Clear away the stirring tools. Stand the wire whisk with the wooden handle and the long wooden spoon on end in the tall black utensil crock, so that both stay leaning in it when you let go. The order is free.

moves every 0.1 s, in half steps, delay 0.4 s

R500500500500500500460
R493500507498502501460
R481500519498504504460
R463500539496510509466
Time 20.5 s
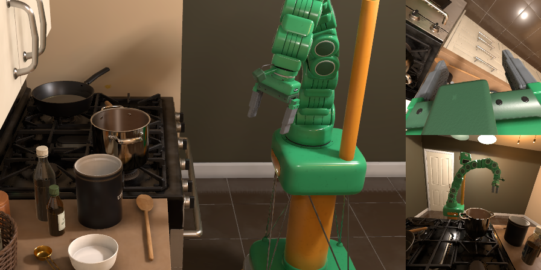C525 R549668616481598498575513436094e576592684

R442504559495518515500
R429512572492524517500
R423512573490530518500
R423514577490532518500
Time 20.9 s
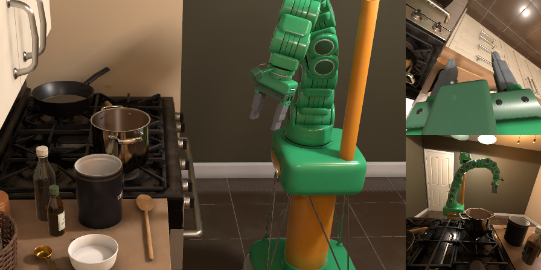C525 R546669619478598497574514434053e576592686

R423516577492532517500
R424516579491534515500
R423518582489536513500
R422518580490534511500
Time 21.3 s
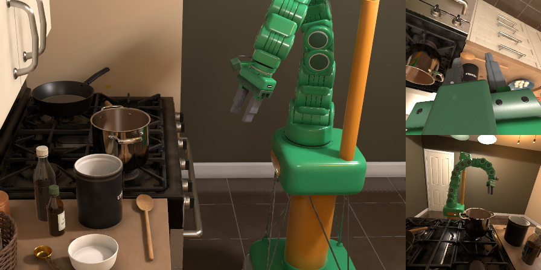C525 R530671635465594496557517419040e573589699

R423520582492534510500
R425520581491536508500
R424518579491536508500
R425520581494536506500
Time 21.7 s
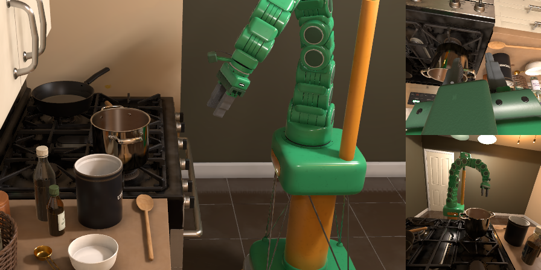C525 R513675652455589499532515406040e571589709

R427522580494536506500
R427524580494536506500
R428524582493536504500e451516516
R428524582495538503500
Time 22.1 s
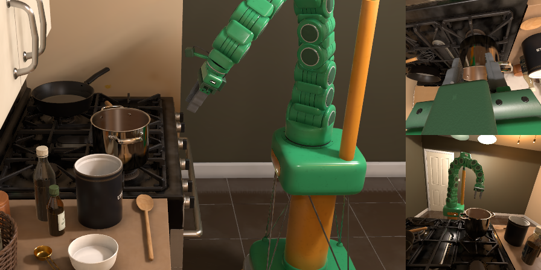C525 R496680670450587506505509401040e566590715

R427526580498538504500
R430526580498538504500
R431526579498538504500
R431530579500538504500
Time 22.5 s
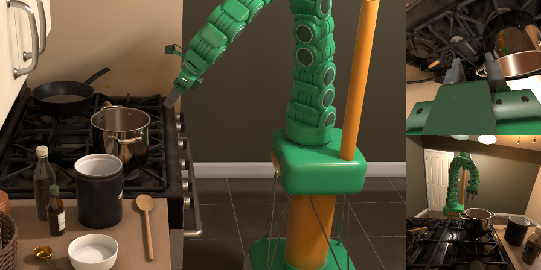C525 R479685688451586515477504403040e557593719

R432530577501538506500
R434528576503538505500
R435532575503538505500
R439536573506538506500
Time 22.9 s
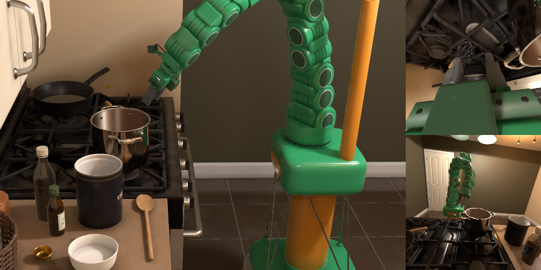C525 R464691706455585527450501414040e544597720

R439538573506538506500
R442542570508534505500
R449546566508532505500
R460542553508524505500
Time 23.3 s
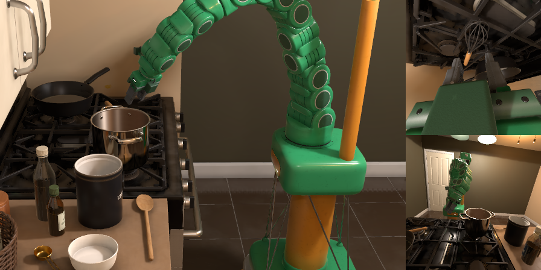C525 R449698724463583540427500432040e529604720

R472532536505514504500
R485522518504506502500
hold
hold
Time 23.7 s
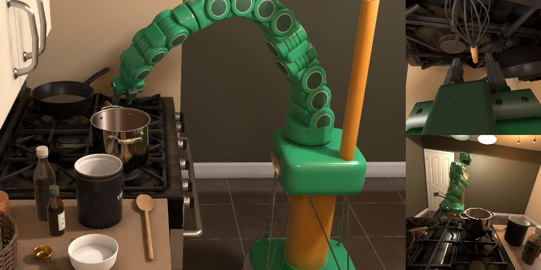C525 R437708739472580553412500453040e512615720

hold
R501502502
R496510512
R491522524
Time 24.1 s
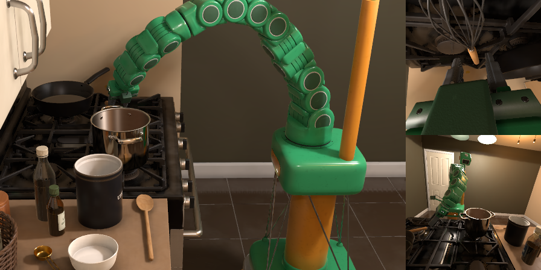C525 R435712743474579556410500457040e507620719

R487534532
R484540535
R487534529
R494522518
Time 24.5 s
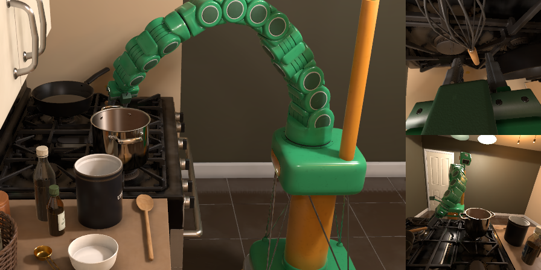C525 R434713745474579556410500457040e506621720

hold
R498502501
hold
hold
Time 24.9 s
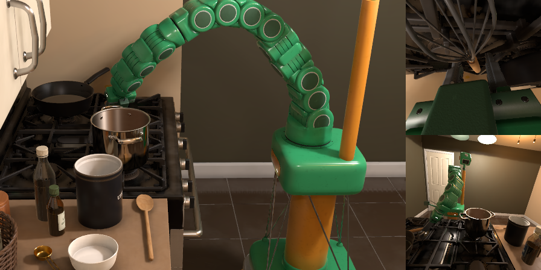C525 R431721751474579556410500457040e502626724

R500500500500500500460
hold
hold
hold
hold
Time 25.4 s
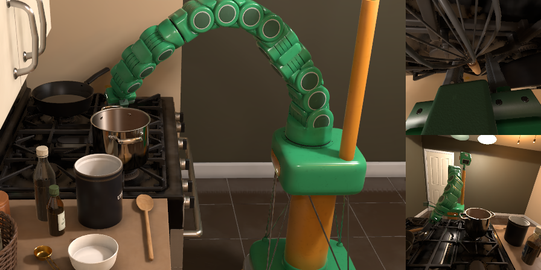C525 R431722752473579556410500457040e501626724

hold
hold
hold
R500490500
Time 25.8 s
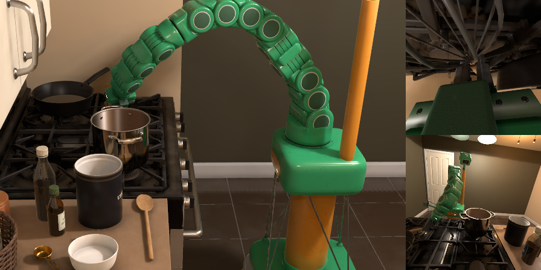C525 R431722752474579556410500457015e501626724

R502480499498502501500
R506462494495502503500
R511444491491500505500
R516426481486502508500
R521416469480504510500
R524414455475506513500
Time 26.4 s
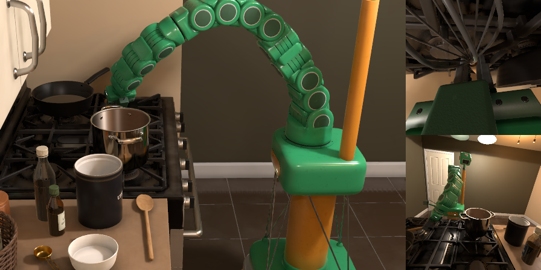C525 R431719751473579555409499458015e502625725

R526416442472508515500
R526424431471510513500
R523428423471510513500e547454516
R519434416468512513500
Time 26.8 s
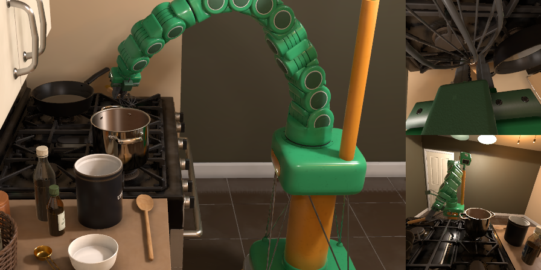C525 R435702746469583545409487460015e511613729

R517444410467514511500
R514448405469514510500
R512452401470514509500
R510456398469516507500
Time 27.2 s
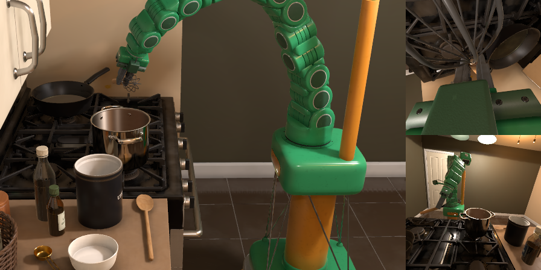C525 R440685730462588528409469472015e524601733

R506460395469516507500
R505464394469516507500
R504468392470518504500
R502472391469518503500
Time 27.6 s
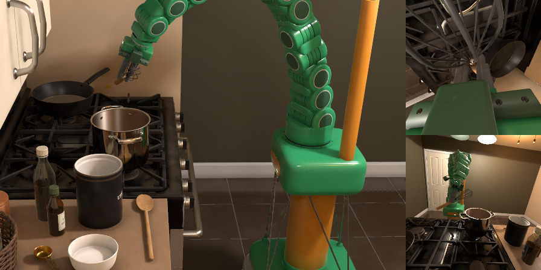C525 R444674709458590512409459491015e530595730

R499474391469516503500
R498480389471516502500
R497484387472518501500
R495484388471518499500
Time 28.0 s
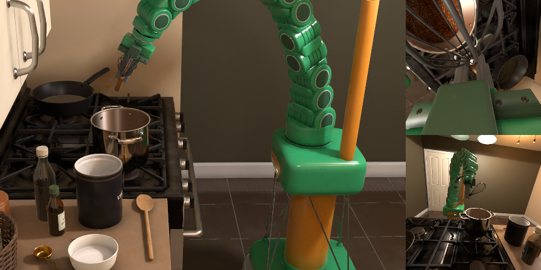C525 R445666686455589498411456513015e533593723

R497486387471516499500
R494490387471518499500
R492492388470518497500
R491496389470516497500
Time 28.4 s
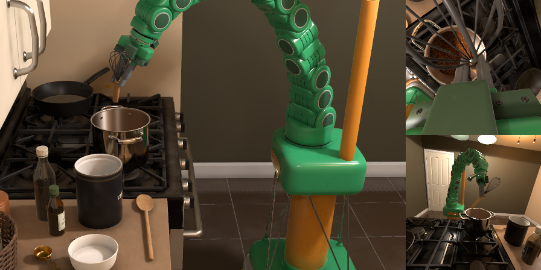C525 R445661661454587485414461534015e532595712

R490498387470516497500
R491504386471516494500
R491504389471516494500
R489518394473516493500
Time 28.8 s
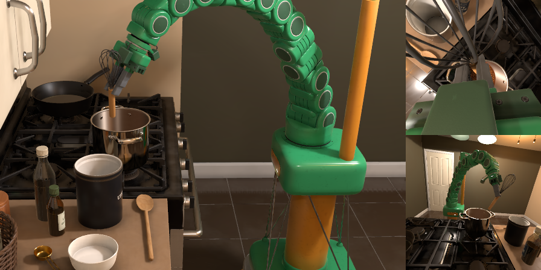C525 R444659637453584472419473552015e529600700

R488522407474514495500
R491526431482510497500
R494522459487506498500
R497512483
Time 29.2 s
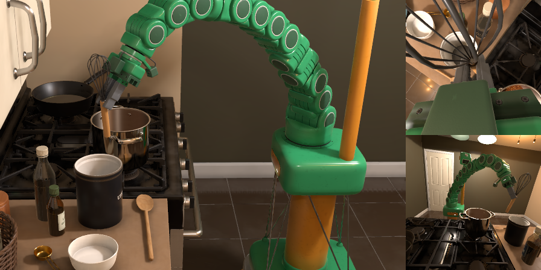C525 R442660613454580461426489566015e525608686

hold
R501500497
hold
hold
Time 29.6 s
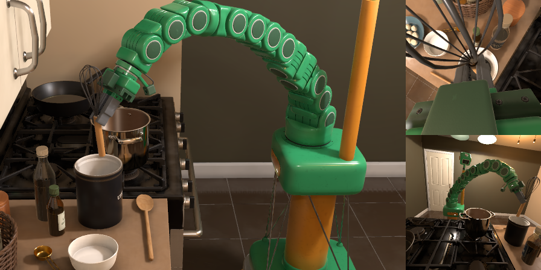C525 R440664600453575454430500572015e522617678

hold
R498514501502500499500
R498530501504500495500
R500554500506500494500
R500576500509500492500
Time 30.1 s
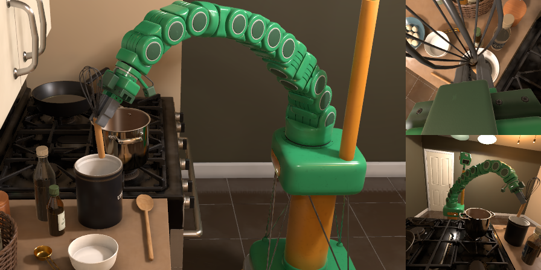C525 R440664600453575454430500572015e522617677

R501588502510500489500
R499592503510500489500
R498588501510500489500
R496582498510500489500
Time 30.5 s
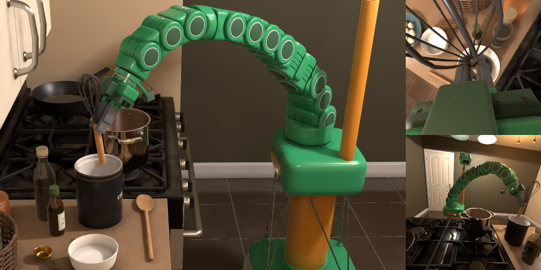C525 R440671600455578456430500572015e520620676

R494570494508500490500e482552471
R493558493507500493500
R492540491505500497500
R493528493503500498500
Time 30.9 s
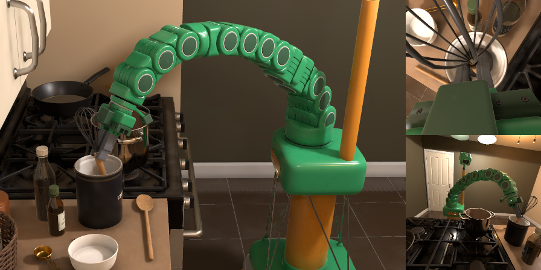C525 R440691600461584462430500572015e516629672

R495520496
R499510498
hold
R500498500
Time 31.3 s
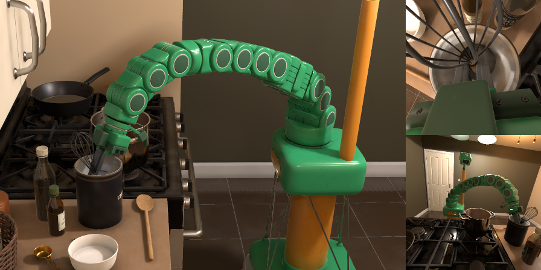C525 R438704598466588467430500572015e512640666

hold
hold
hold
hold
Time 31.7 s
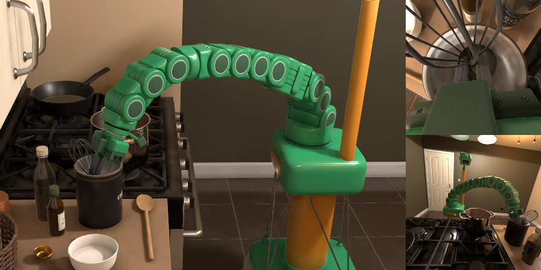C525 R438707598466588468430500572015e511642665

R500498500501500497519
hold
hold
hold
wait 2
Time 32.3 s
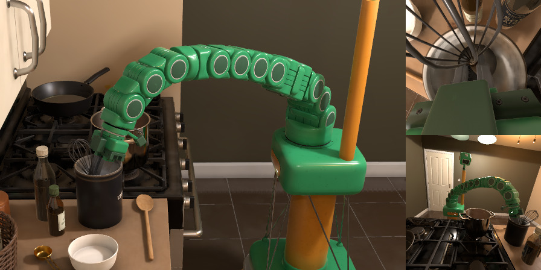C525 R438707598467589468430500572023e510643665

R504490502
R509480506
R516458514
R522440521500502500500
R531428528499504498500
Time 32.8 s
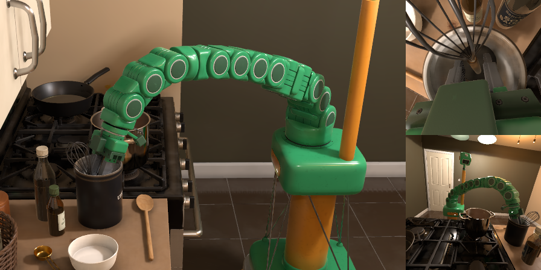C525 R438706598467589468430500572034e510643665

R537424529495508496500
R539438525493514493500
R541454517488522488500
R540476511486526485500
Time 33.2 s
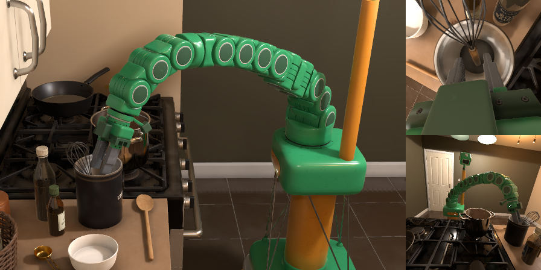C525 R442696602467589468431500572034e513635668

R537492508487528482500
R534496505485530483500
R533504504485530483500
R532508502487530482500
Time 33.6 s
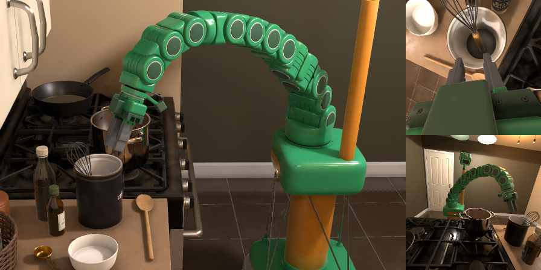C525 R451684606468588465441511580034e521621676

R531510500487530482500
R531512500489530481500
R529512501489530481500
R526514500489528481500
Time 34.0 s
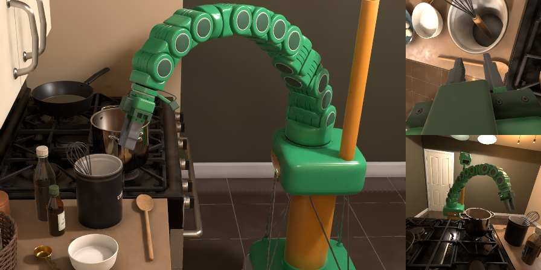C525 R458684607471588462463526589034e525616680

R525518499489528481500
R525522499489530481500
R523522500489530478500
R521522499489528478500
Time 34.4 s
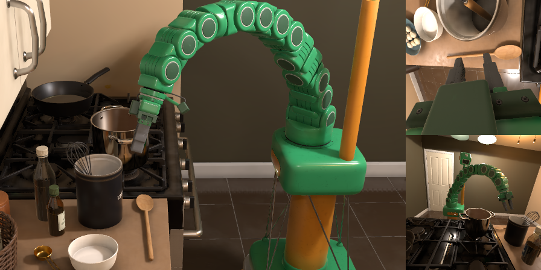C525 R465687607475588460489538592034e527614683

R520522497492528479500
R518524498492530479500
R518524498492530479500
R515524498494530478500
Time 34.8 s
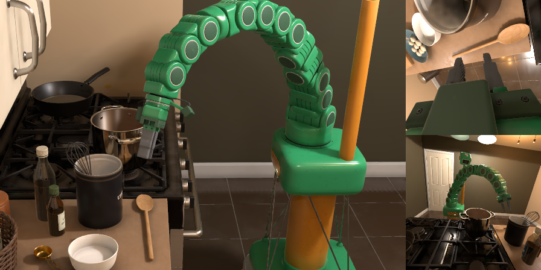C525 R470691607479588458516546587034e528614684

R512524497494528478500
R509526499495528480500
R509526499496530479500
R507526500495530477500
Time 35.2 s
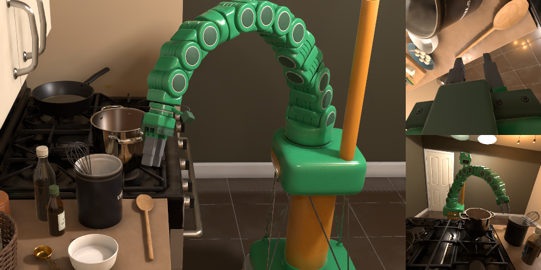C525 R474697607483589457543546578034e528615684

R504526500495528477500
R503526498498528478500
R499526498500528477500
R496526498500530477500
